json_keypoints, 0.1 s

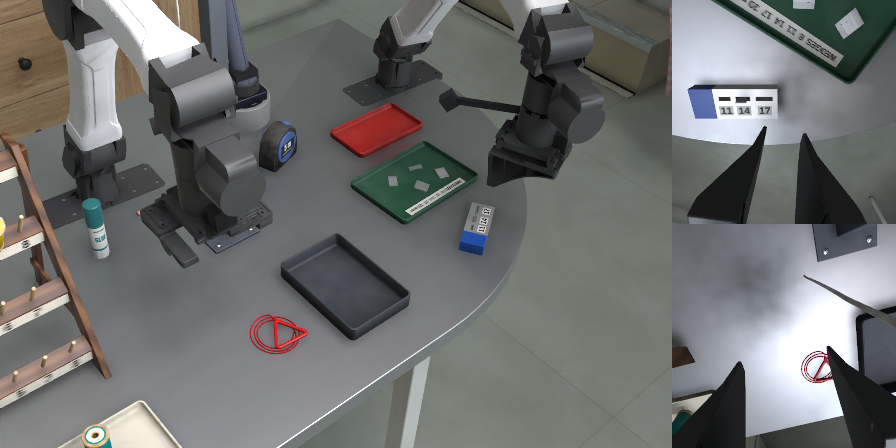R 345 -284 130, -2 6 -100, -2 100 6, 75. L 432 184 77, -1 2 -100, -41 91 2, 32. Camera 1068 -639 866, -58 47 -67, 60 80 4
{"right": {"points": [347.9, -291.8, 249.4, 346.3, -331.8, 126.7, 344.2, -237.0, 132.6]}, "left": {"points": [433.1, 182.3, 197.3, 421.8, 208.0, 77.8, 443.0, 160.9, 76.9]}}

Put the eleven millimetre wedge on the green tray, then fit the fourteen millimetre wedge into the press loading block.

{"right": {"points": [353.0, -291.7, 250.4, 351.4, -331.7, 127.7, 349.3, -236.9, 133.6]}, "left": {"points": [441.2, 151.9, 187.0, 427.9, 176.6, 67.5, 454.5, 132.3, 66.5]}}
